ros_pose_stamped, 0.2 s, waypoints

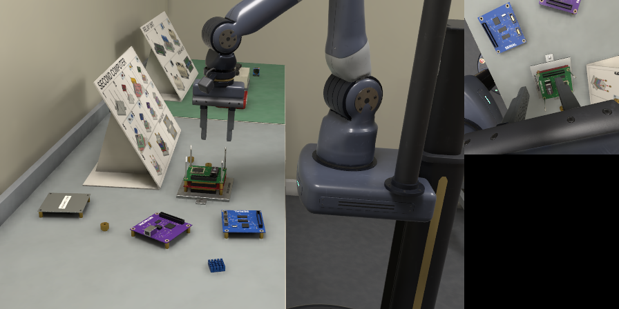R 375 158 171, 1 0 -100, 100 6 1, 46. Base. Camera 263 1322 605, 6 -92 -38, -100 -8 4
pose: {position: {x: 0.3752, y: 0.1577, z: 0.1705}, orientation: {x: 0.686, y: 0.727, z: 0.004, w: 0.007}}
gripper: {position: 0.0461}
base: {forward: 0.0000, left: 0.0000, turn_left: 0.000}

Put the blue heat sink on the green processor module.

pose: {position: {x: 0.3694, y: 0.2082, z: 0.1490}, orientation: {x: 0.669, y: 0.744, z: 0.002, w: 0.002}}
base: {forward: 0.0000, left: 0.0001, turn_left: 0.000}
